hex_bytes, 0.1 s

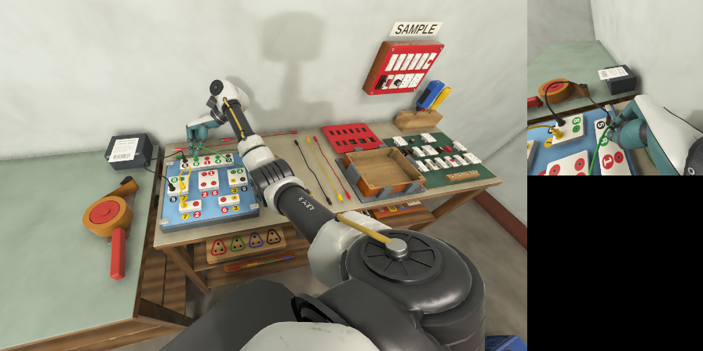R -215 487 507, -21 80 -56, -93 2 37, 0, tips 15 39 125, 17 54 126, 7 44 65, -10 42 58, -21 41 53. Base. Head -38 46. Camera 578, 4 77 64, 100 -5 0

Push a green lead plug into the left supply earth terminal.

7DD80680F800800800FFF8008008008047E9801800800800800800800800800800800800800800800
